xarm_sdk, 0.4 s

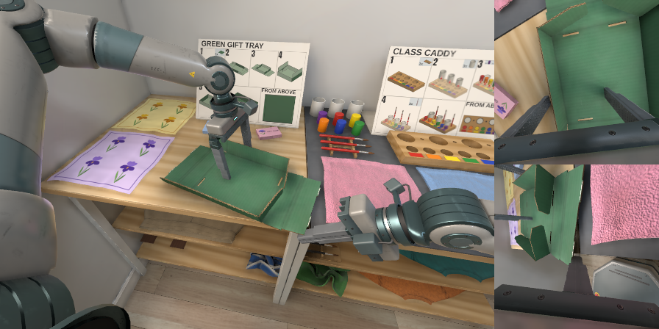R 407 -12 -3, 3 71 -71, -9 -70 -71, 0. L 580 222 20, 5 -14 -99, -99 14 -7, 126. Base. Head 20 42. Camera 132 28 445, 70 25 -67, 34 -94 0
right.set_servo_cartesian([407.4, -12.1, -2.5, -135.0, 2.3, -5.0])
right.set_gripper_position(0)
left.set_servo_cartesian([580.2, 222.3, 20.4, -176.1, -7.6, -98.4])
left.set_gripper_position(840)
base.move(0.0, 0.0, 0.0)
head.move(20.0, 42.0)

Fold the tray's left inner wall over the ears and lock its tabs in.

right.set_servo_cartesian([413.1, -4.2, 29.0, -135.7, 1.4, -5.2])
left.set_servo_cartesian([579.9, 222.3, 9.7, -174.1, -8.0, -98.2])
left.set_gripper_position(848)
head.move(20.0, 41.9)
